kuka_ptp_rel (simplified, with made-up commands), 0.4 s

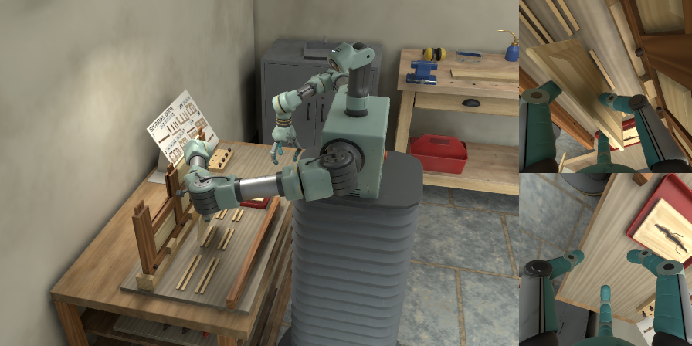R joints 69 77 -83 134 108 -101 88, 325 -351 976, 0 0 -100, 100 1 0, 72, tips 0 -44 147, 38 22 146, -38 22 147. L joints 78 17 -88 85 -135 106 36, 525 42 960, 0 0 -100, 100 1 0, 56, tips 0 -1 141, 44 -30 146, -44 -30 146. Torso joints 463. Base. Camera -71 1362 2012, 24 -81 -53, -96 -27 -3

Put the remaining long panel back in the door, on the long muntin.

R: PTP_REL {A1 0.02, A2 -0.04, A3 0.00, A4 0.00, A5 0.02, A6 -0.04, A7 0.06}
R: GRIP(71.3)
L: PTP_REL {A1 9.86, A2 4.15, A3 1.25, A4 3.17, A5 5.91, A6 6.77, A7 -4.31}
